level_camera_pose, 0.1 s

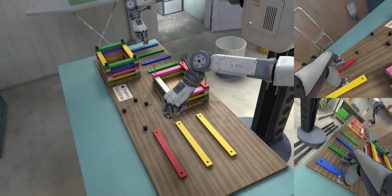R -90 693 1432, 0 100 0, 38 0 -93, 36, tips 15 22 124, 24 73 126, 6 72 125, -10 40 66, -21 39 59. L 42 636 689, 1 100 0, 93 -1 37, 37, tips 15 -21 124, 23 -72 125, 6 -73 125, -10 -41 66, -21 -39 60. Base. Camera 756, -6 63 78, 99 10 0
R478673608500600500538500407036t500500500i500500500m500500500r500500500l500500500 L510659422501600500593499537037t500500500i500500500m500500500r500500500l500500500 B500500500

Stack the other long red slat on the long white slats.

Ri500501500m500501500 L506663410500600500593500537037i500499500
